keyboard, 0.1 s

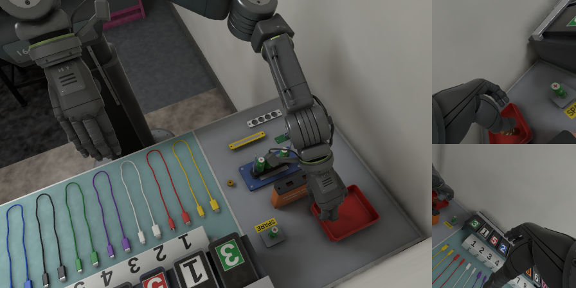R -200 395 281, 0 100 0, 39 0 -92, 81, tips 13 -10 103, 18 89 104, 3 90 105, -11 90 102, -24 88 86. L 180 656 235, 9 100 4, -40 0 92, 28, tips 12 -19 105, 20 -60 105, 6 -60 105, -8 -34 55, -18 -33 50. Base. Camera 774, -5 85 52, 100 6 0

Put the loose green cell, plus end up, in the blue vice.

L> a20 f7 s7 j1 x1
